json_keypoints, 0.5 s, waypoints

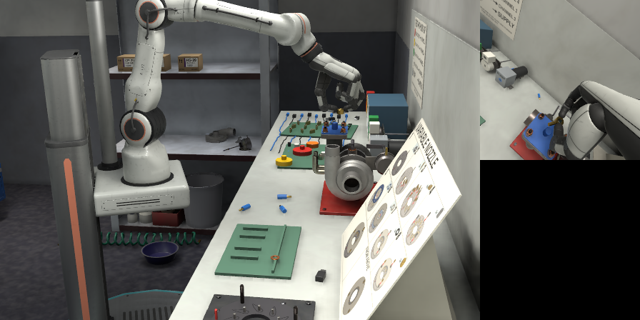R 631 -235 1058, 5 1 -100, 98 -21 5, 6, tips 25 46 154, 25 84 156, 9 64 89, -15 61 79, -31 60 72. Base. Camera 28 -1835 1450, 17 94 -30, 98 -19 -3
{"arm": {"points": [624.9, -236.0, 1178.2, 618.1, -231.8, 1057.8, 643.8, -237.4, 1059.0], "thumb": [24.7, 46.4, 154.1], "index": [25.5, 84.2, 156.4], "middle": [8.9, 64.0, 89.3], "ring": [-14.7, 61.0, 79.3], "little": [-31.2, 59.6, 72.5]}, "base": [0.0, 0.0, 0.000]}

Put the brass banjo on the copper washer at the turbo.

{"arm": {"points": [630.7, -303.0, 1158.0, 626.3, -300.1, 1037.7, 645.5, -294.6, 1038.8], "thumb": [25.5, 51.9, 152.1], "index": [26.2, 79.3, 153.8], "middle": [8.9, 64.1, 89.3], "ring": [-15.1, 61.5, 78.8], "little": [-30.2, 58.8, 72.5]}}
